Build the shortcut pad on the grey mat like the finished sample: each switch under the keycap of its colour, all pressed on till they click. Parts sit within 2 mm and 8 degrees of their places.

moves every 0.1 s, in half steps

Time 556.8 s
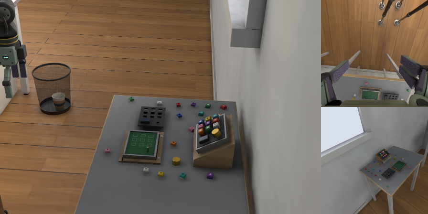C531 R391671561500600499497501600120e311646544

hold
Re506510494
Re517526486
hold
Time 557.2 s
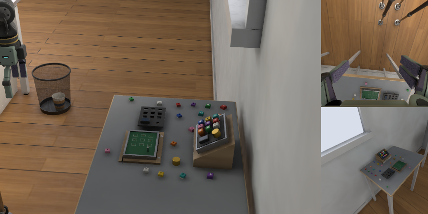C531 R391671561500600499497501600120e312648542

hold
hold
hold
B506498500
B517493500
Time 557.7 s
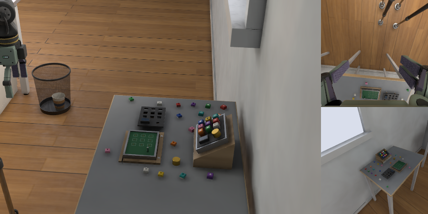C531 R392670561500600499497501600120e313649542

B531488500
B543483500
B553479500
B558477500
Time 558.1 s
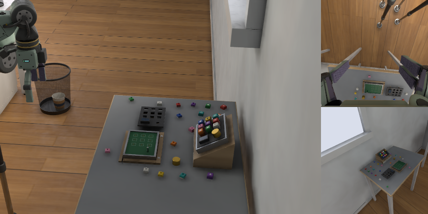C531 R411671554500600499497501600120e329649536

B560476500
B559477500
B554479500
B546482500
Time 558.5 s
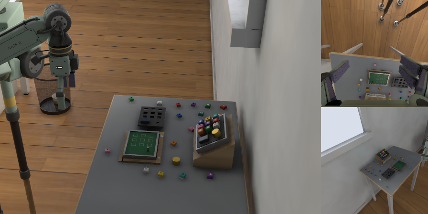C531 R435671545499600499497501600120e354649527

B534486500
B522491500
hold
hold
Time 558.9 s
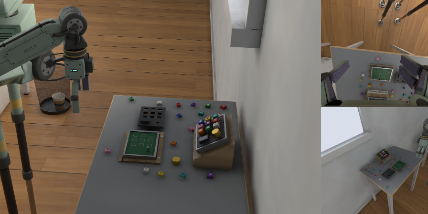C531 R443671542499600500497500600120e364649523

hold
hold
hold
hold
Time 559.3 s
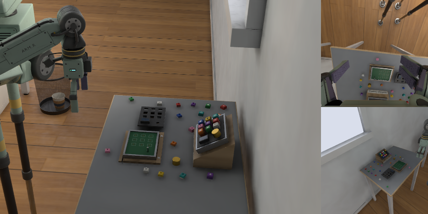C531 R442671542500600499497501600120e364649523

hold
R510502510500492500460e501484504
R524504521501482499460e506466509
R541508538501468499460e520450509
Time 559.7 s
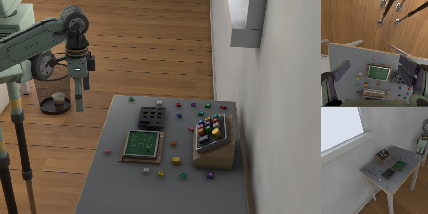C531 R446671545500600500489500599113e364646524

R556514551501454499460e548460497
R570522563500444500460e582484481
R576528568500438500460e601504474
R577532570500436497460e608510478
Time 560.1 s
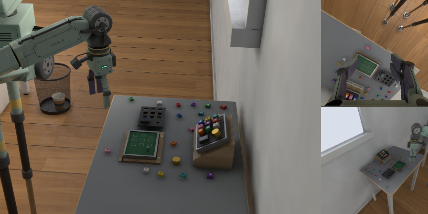C531 R460676558499600500450500587078e379641521

R579534571500436497463
R577536570501436499500
R576540568501436499500
R575544567500436497500e612526505
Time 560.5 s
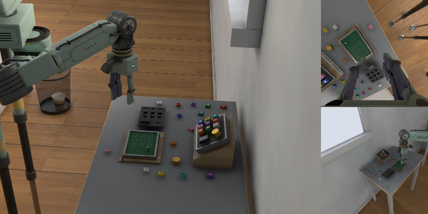C531 R475684572499600500417499556045e403645519

R575548570500436497500e607522512
R569550564500440497500
R562548557501444499500
R546542541501456499500
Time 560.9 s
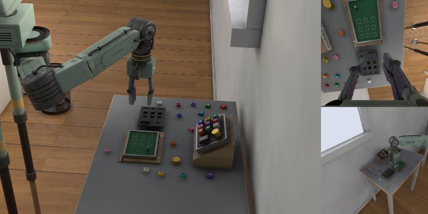C531 R489694585499600500402499518046e424650522

R531532526500470497500
R514520511500484497500
R506510503
hold
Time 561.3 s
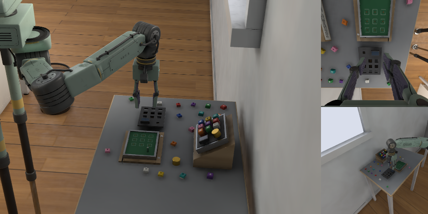C531 R492697587500600500400500508046e430654523

hold
hold
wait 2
R499524499e496502499
R496548499e496518496
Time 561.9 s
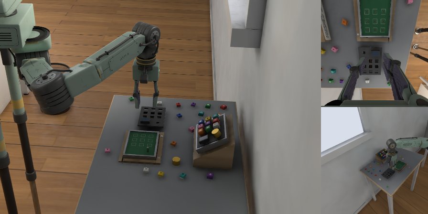C531 R492699587500600500400500508046e429654523

R496558499499500501500e497524494
R497550500
R499542499
R500536500
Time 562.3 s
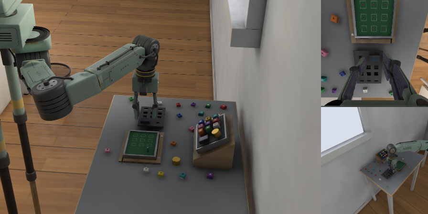C531 R491710587500600500400500508046e429659522

R500526500
R500518500
R500510500
hold
